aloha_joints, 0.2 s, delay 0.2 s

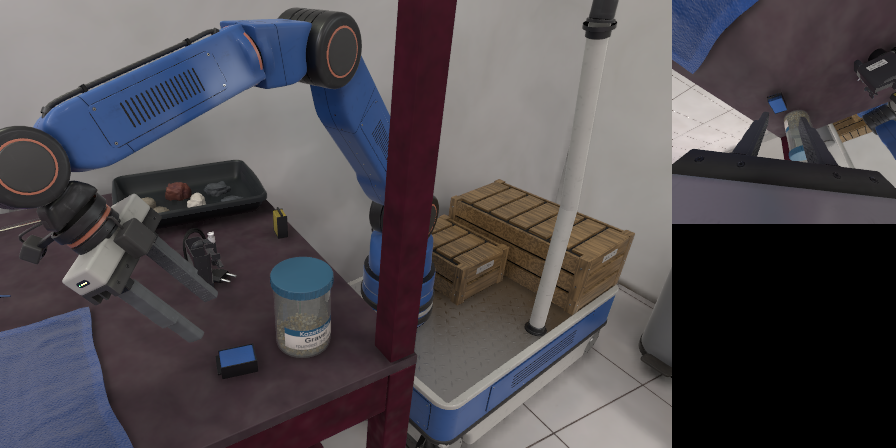R joints -15 33 70 21 106 -118, 932 200 100, -54 22 -81, -66 -71 24, 56. Camera 1099 723 528, -53 -69 -49, -80 60 1
[-0.254, 0.573, 1.219, 0.373, 1.847, -2.059, 0.44]

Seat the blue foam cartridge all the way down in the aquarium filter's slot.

[-0.244, 0.677, 1.173, 0.444, 1.943, -2.513, 0.44]
